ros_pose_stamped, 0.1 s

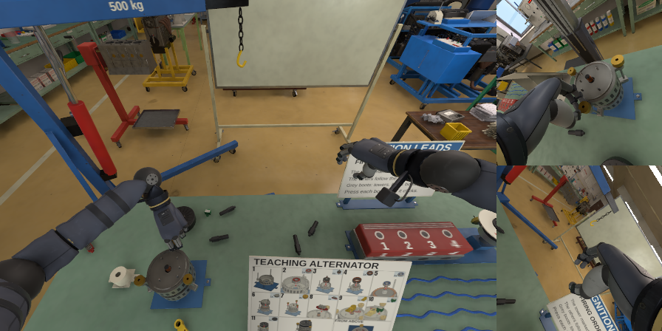R 501 -301 1203, 40 -7 -92, 80 51 31, 39, tips 15 20 124, 24 74 126, 6 74 126, -10 40 66, -21 39 60. L 405 225 977, 0 -1 -100, 84 54 0, 3, tips 4 -40 121, 24 -63 125, 6 -54 123, -10 -43 56, -22 -42 51. Base. Camera 131 -5 1603, 69 -2 -72, -3 -100 0
right_pose: {position: {x: 0.5011, y: -0.3013, z: 1.2029}, orientation: {x: 0.489, y: 0.848, z: 0.072, w: 0.192}}
right_gripper: {position: 0.0391}
right_thumb: {thumb_x: 0.0150, thumb_y: 0.0197, thumb_z: 0.1243}
right_index: {index_x: 0.0235, index_y: 0.0740, index_z: 0.1257}
right_middle: {middle_x: 0.0061, middle_y: 0.0737, middle_z: 0.1255}
right_ring: {ring_x: -0.0097, ring_y: 0.0404, ring_z: 0.0662}
right_little: {little_x: -0.0210, little_y: 0.0390, little_z: 0.0596}
left_pose: {position: {x: 0.4054, y: 0.2245, z: 0.9772}, orientation: {x: 0.480, y: 0.877, z: -0.002, w: 0.003}}
left_gripper: {position: 0.0034}
left_thumb: {thumb_x: 0.0045, thumb_y: -0.0403, thumb_z: 0.1205}
left_index: {index_x: 0.0237, index_y: -0.0629, index_z: 0.1254}
left_middle: {middle_x: 0.0056, middle_y: -0.0545, middle_z: 0.1225}
left_ring: {ring_x: -0.0103, ring_y: -0.0430, ring_z: 0.0557}
left_little: {little_x: -0.0220, little_y: -0.0416, little_z: 0.0506}
base: {forward: 0.0000, left: 0.0000, turn_left: 0.000}

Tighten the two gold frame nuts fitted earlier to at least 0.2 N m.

right_pose: {position: {x: 0.5009, y: -0.3001, z: 1.2032}, orientation: {x: 0.489, y: 0.848, z: 0.072, w: 0.192}}
right_gripper: {position: 0.0390}
right_thumb: {thumb_x: 0.0151, thumb_y: 0.0195, thumb_z: 0.1243}
right_index: {index_x: 0.0233, index_y: 0.0744, index_z: 0.1255}
right_middle: {middle_x: 0.0061, middle_y: 0.0744, middle_z: 0.1255}
right_ring: {ring_x: -0.0097, ring_y: 0.0405, ring_z: 0.0663}
right_little: {little_x: -0.0207, little_y: 0.0389, little_z: 0.0596}
left_pose: {position: {x: 0.4051, y: 0.2291, z: 0.9774}, orientation: {x: 0.478, y: 0.878, z: 0.001, w: 0.002}}
left_gripper: {position: 0.0000}
left_thumb: {thumb_x: 0.0165, thumb_y: -0.0523, thumb_z: 0.1165}
left_index: {index_x: 0.0217, index_y: -0.0509, index_z: 0.1214}
left_middle: {middle_x: 0.0056, middle_y: -0.0515, middle_z: 0.1205}
left_ring: {ring_x: -0.0103, ring_y: -0.0430, ring_z: 0.0567}
left_little: {little_x: -0.0220, little_y: -0.0416, little_z: 0.0516}
base: {forward: 0.0001, left: 0.0000, turn_left: 0.000}
